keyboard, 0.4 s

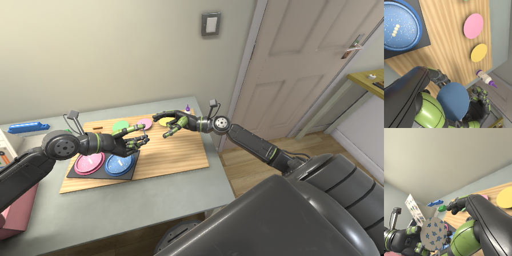R -114 416 354, -87 2 -49, -49 9 87, 87, tips 15 -4 125, 24 98 126, 6 98 125, -10 40 66, -22 39 60. L -174 420 324, 88 5 47, 13 -98 -15, 73, tips 15 -4 124, 24 -93 126, 6 -90 126, -10 -40 64, -21 -39 58. Base. Camera 590, 0 77 64, 100 0 0

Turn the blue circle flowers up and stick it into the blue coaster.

R> a4 f2 s3 k1 j1 x1 L> d8 r2 s4 k1 q2 l2 x1
